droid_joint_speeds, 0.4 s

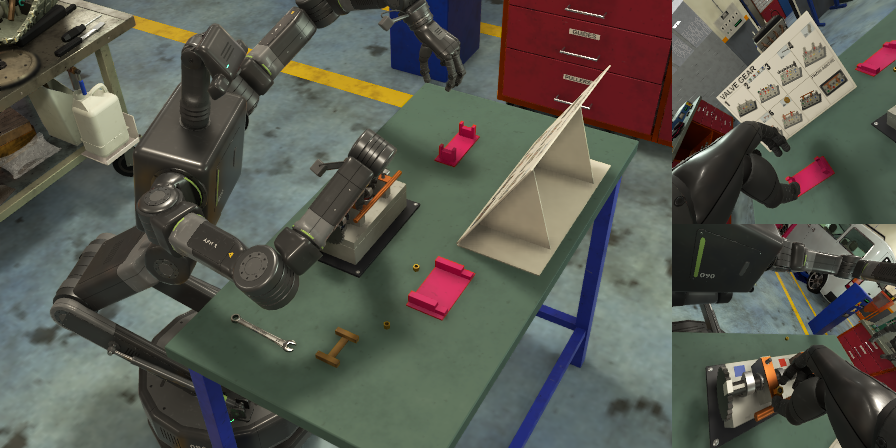R joints 108 35 -68 91 127 -92 -49, 448 -81 991, -1 0 -100, -43 90 0, 8, tips 15 30 124, 16 64 125, 6 43 74, -10 40 66, -21 39 60. L joints 141 55 -102 88 104 -75 12, 568 284 1062, 0 0 -100, -93 37 0, 46, tips 14 -16 125, 24 -76 125, 6 -77 125, -10 -40 66, -21 -39 59. Torso joints 151. Camera 797 -1372 2119, -22 71 -67, 97 23 -7

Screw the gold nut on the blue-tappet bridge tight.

[0.00, 0.01, 0.00, 0.01, -0.01, 0.02, 0.03, 0.98, 0.000, 0.009, 0.000, 0.001, -0.008, -0.001, 0.000, 0.000, 0.000, 0.000, 0.000, 0.000, 0.000, 0.000, 0.000, 0.00, 0.00, 0.00, 0.00, 0.00, 0.00, 0.00, 0.52, 0.000, 0.000, 0.000, 0.000, 0.000, 0.000, 0.000, 0.000, 0.000, 0.000, 0.000, 0.000, 0.000, 0.000, 0.000, 0.000]
